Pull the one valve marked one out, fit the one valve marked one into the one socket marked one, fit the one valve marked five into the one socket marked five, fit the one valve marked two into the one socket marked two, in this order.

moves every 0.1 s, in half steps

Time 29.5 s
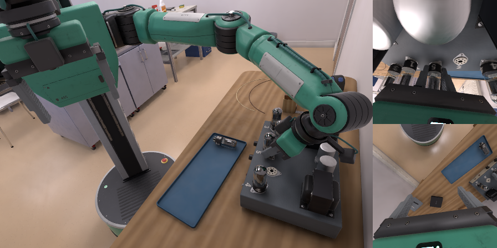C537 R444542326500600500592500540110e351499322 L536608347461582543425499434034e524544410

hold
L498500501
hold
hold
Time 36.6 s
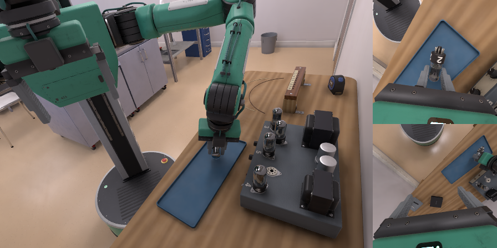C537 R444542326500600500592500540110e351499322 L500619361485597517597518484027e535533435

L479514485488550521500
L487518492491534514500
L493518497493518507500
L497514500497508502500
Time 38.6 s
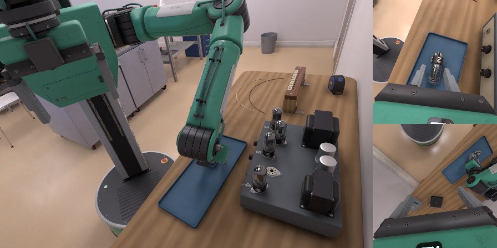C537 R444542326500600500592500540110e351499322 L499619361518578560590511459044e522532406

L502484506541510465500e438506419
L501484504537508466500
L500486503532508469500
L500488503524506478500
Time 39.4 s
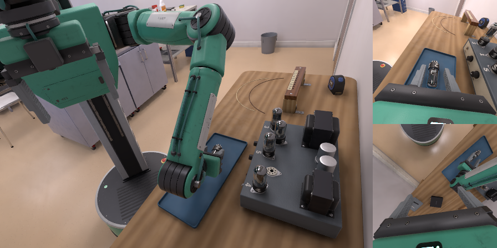C537 R444542326500600500592500540110e352500323 L500616361540548578589500454044e508535389

hold
L503510515
L508520524498500501500
L510526527
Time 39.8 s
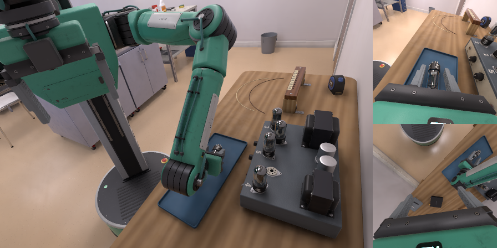C537 R444542326500600500592500540110e352500323 L501619364540549578589500454044e509536390

L508524521
L505520516
L501510509
L499504506
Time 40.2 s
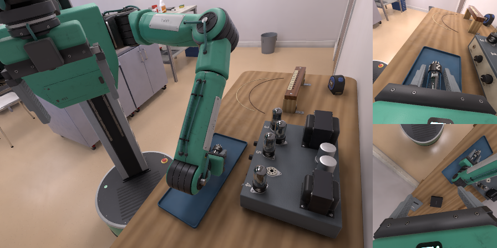C537 R444542326500600500592500540110e352500323 L502622367540549578589500454044e511538392

hold
hold
L497496500500500500460
L497496500500500500460
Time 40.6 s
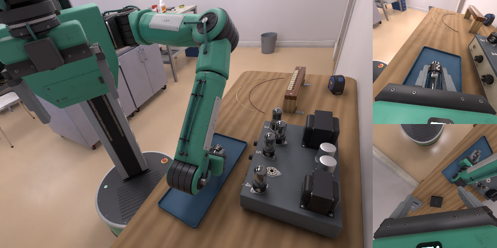C537 R444542326500600500592500540110e352500323 L502623367540549578589500454031e511538392

L497498500500500500468
L498498501
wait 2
L498476501498500501500
L500452500500502507500
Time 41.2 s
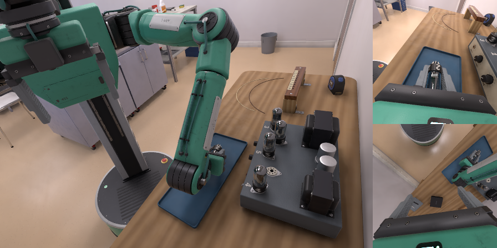C537 R444542326500600500592500540110e352500323 L502621367539549578589501454030e511537392

L503428493503508525500e517458520
L509418489507514547500e520454525
L518420477506522562500
L528430470505526568500
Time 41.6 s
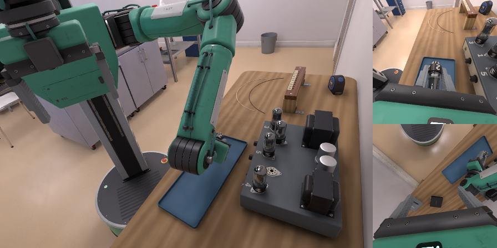C537 R444542326500600500592500540110e352500323 L504606364531557576580527446030e516528399

L533442464503530569500e514476522
L535450463501532569500e504468512
L535458460498536568500e502482506
L537466459494538566500e504498505
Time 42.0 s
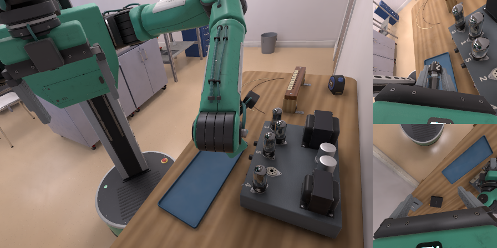C537 R444542326500600500592500540110e352500323 L512595356516569571543560432030e519522403

L538474457491540566500e504510505
L538478457488540565500e500516497
L537484459487542564500e497522492
L537488459483544562500e493522487
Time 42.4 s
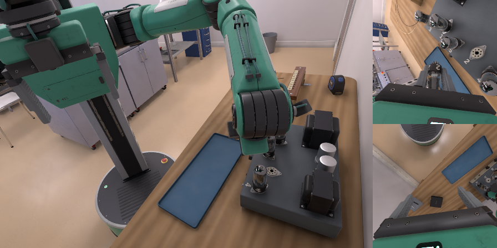C537 R444542326500600500592500540110e352500323 L520591347500578563492562422030e520525404

L537496459479546560500e490524483
L535500460475546558500e488528477
L533508461473548554500e484532472
L530518463470548551500
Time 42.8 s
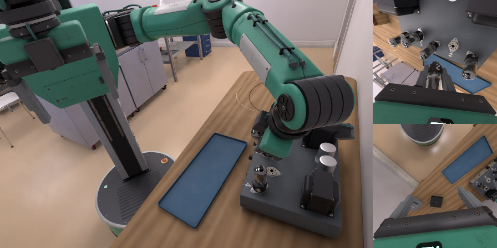C537 R444542326500600500592500540110e351500323 L528591338485584552444536425030e518529401

L523526471471544546500
L515532479474538539500
L506534488482528526500
L499532496489518515500
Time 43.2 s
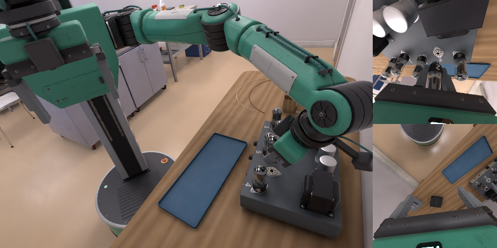C537 R444542326500600500592500540110e351500323 L533598333473587542420504440030e516537398

L497520500495508506500
hold
hold
hold
hold
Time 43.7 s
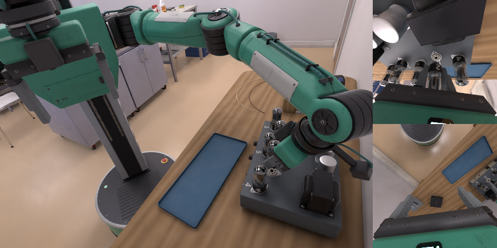C537 R444542326500600500592500540110e351500323 L533601332472587541418500443030e515539397

hold
L495496504
hold
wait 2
L498506501498498501500
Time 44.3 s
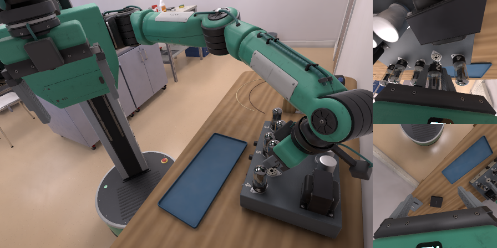C537 R444542326500600500592500540110e351500323 L533601333472587541418500443030e516539397

L500516503498498504500
L498518504
L495512504
L494506505
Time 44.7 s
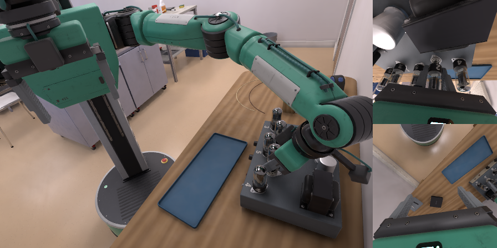C537 R444542326500600500592500540110e351500323 L533605333470586540418498443030e515541397

L495504506
L498502504
L498500501
L497502500
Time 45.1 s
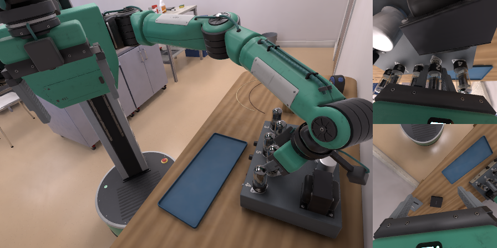C537 R444542326500600500592500540110e351500323 L533605333470586540418498443030e515541397

L497504502
L497510502
L497512502
L497508502
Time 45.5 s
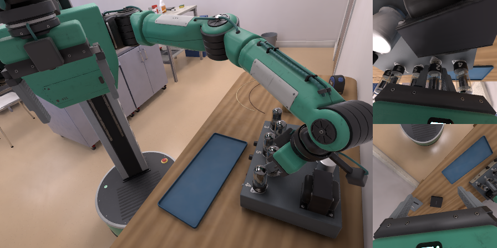C537 R444542327500600500592500540110e352500323 L532606333470586540418498443030e515542397

hold
hold
L495518504
L494526505
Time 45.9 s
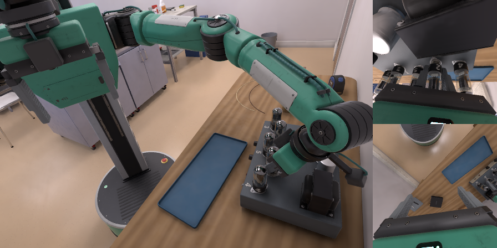C537 R444542326500600500592500540110e352500323 L532607333470587540418498443030e515542397

L494530505e493512493
L492532506
L492534506
L493534507
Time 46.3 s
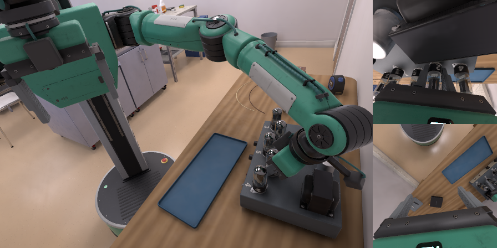C537 R444542327500600500592500540110e352500323 L532609333470587540418498443031e514543396

hold
L493528507
L494518505
L495508504
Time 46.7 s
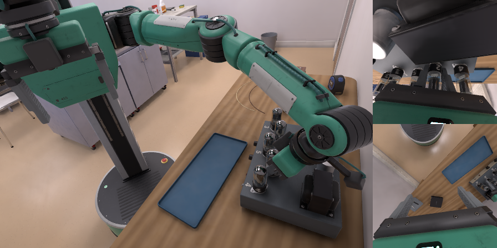C537 R444542326500600500592500540110e352500323 L532609333470586540418499443031e514543396

L495500504
L497492502
hold
hold
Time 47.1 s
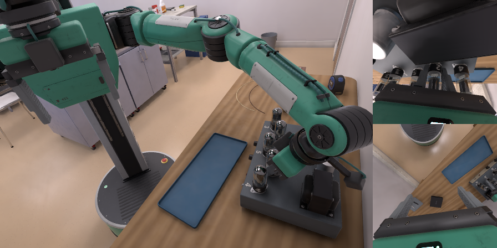C537 R444542326500600500592500540110e352500323 L533609333470586540418498443031e515543397

L497494502
L497496502500498500511
hold
hold
hold
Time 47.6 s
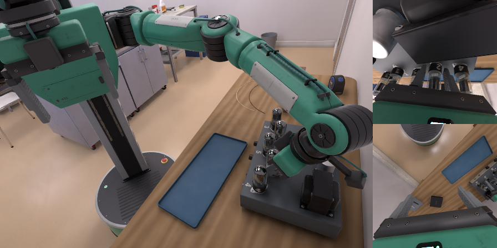C537 R444542326500600500592500540110e351500323 L533609333470586540418498442042e515543397

hold
hold
L497478502
L497454502
L497426500
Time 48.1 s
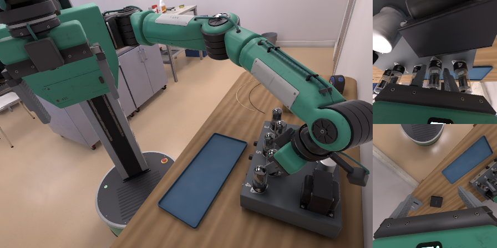C537 R444542326500600500592500540110e351500323 L533605333470586540418498442042e516541397

Re504506499 L496410501499500498500e500456500
L485400503494500495500e516440523
L472400506486500491500
L458414511481500487500
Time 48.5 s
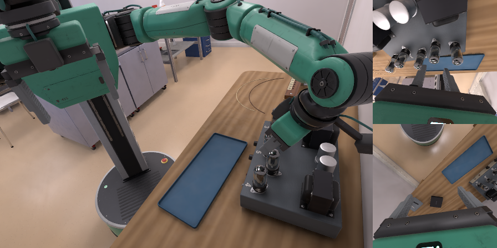C537 R444542326500600501592500540110e351500323 L530586333473589536418499442042e520529404

L451432514479500485500
L457454512482500486500
L468470506486500491500
L482486503492500496500
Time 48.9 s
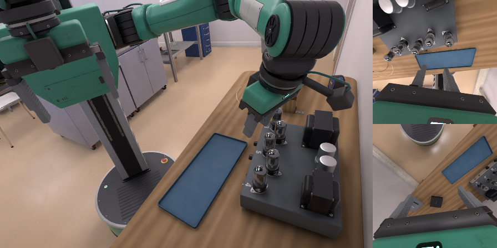C537 R444542327500600500592500540110e351500323 L522575335482596524418499443042e527522416

hold
hold
hold
hold
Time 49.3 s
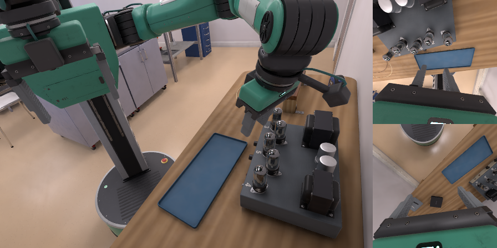C537 R444542326500600500592500540110e352500323 L522575335482596523418499443042e527522417

hold
hold
hold
hold
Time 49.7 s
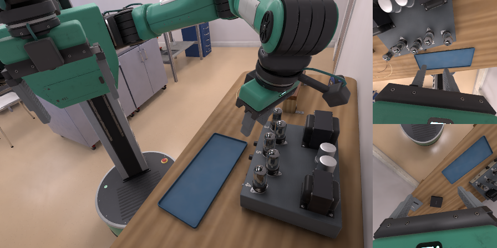C537 R444542326500600500592500540110e351500323 L522575335482596523418499443042e527522417

hold
hold
hold
hold
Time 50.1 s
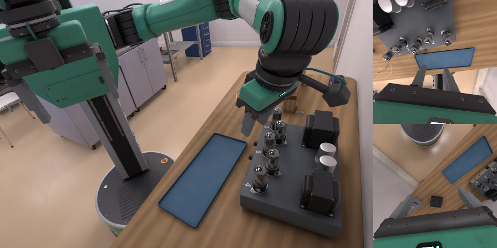C537 R444542326500600500592500540110e351500323 L522575335482596523418499443042e527522417

done
